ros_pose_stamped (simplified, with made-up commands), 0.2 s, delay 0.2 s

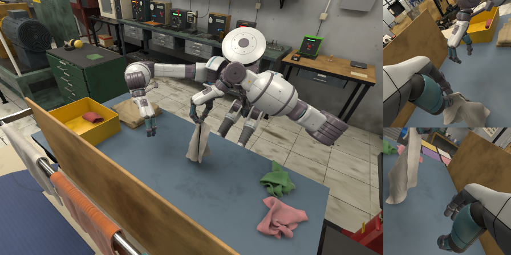R 783 -159 189, 5 9 -99, 51 86 10, 49, tips 21 23 153, 30 93 155, 6 93 155. L 680 71 310, 0 0 -100, -77 64 1, 0, tips 23 -50 152, 30 -70 154, 6 -66 153. Base. Camera 1312 462 825, -65 -45 -61, -60 80 5
right_pose: {position: {x: 0.7830, y: -0.1593, z: 0.1894}, orientation: {x: 0.264, y: 0.963, z: 0.049, w: 0.012}}
right_gripper: {position: 0.0495}
right_thumb: {thumb_x: 0.0211, thumb_y: 0.0232, thumb_z: 0.1534}
right_index: {index_x: 0.0298, index_y: 0.0931, index_z: 0.1550}
right_middle: {middle_x: 0.0060, middle_y: 0.0931, middle_z: 0.1546}
left_pose: {position: {x: 0.6799, y: 0.0711, z: 0.3102}, orientation: {x: 0.423, y: -0.906, z: -0.002, w: 0.001}}
left_gripper: {position: 0.0000}
left_thumb: {thumb_x: 0.0230, thumb_y: -0.0502, thumb_z: 0.1520}
left_index: {index_x: 0.0305, index_y: -0.0699, index_z: 0.1544}
left_middle: {middle_x: 0.0057, middle_y: -0.0658, middle_z: 0.1526}
base: {forward: 0.0000, left: 0.0000, turn_left: 0.000}

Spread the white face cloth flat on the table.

right_pose: {position: {x: 0.7830, y: -0.1594, z: 0.1895}, orientation: {x: 0.264, y: 0.963, z: 0.049, w: 0.012}}
right_gripper: {position: 0.0493}
right_thumb: {thumb_x: 0.0213, thumb_y: 0.0236, thumb_z: 0.1534}
right_index: {index_x: 0.0297, index_y: 0.0923, index_z: 0.1549}
right_middle: {middle_x: 0.0060, middle_y: 0.0924, middle_z: 0.1546}
left_pose: {position: {x: 0.7077, y: 0.0980, z: 0.2722}, orientation: {x: 0.423, y: -0.906, z: -0.002, w: 0.001}}
left_thumb: {thumb_x: 0.0249, thumb_y: -0.0747, thumb_z: 0.1416}
left_index: {index_x: 0.0295, index_y: -0.0519, index_z: 0.1472}
left_middle: {middle_x: 0.0062, middle_y: -0.0608, middle_z: 0.1500}
base: {forward: 0.0000, left: -0.0001, turn_left: 0.000}
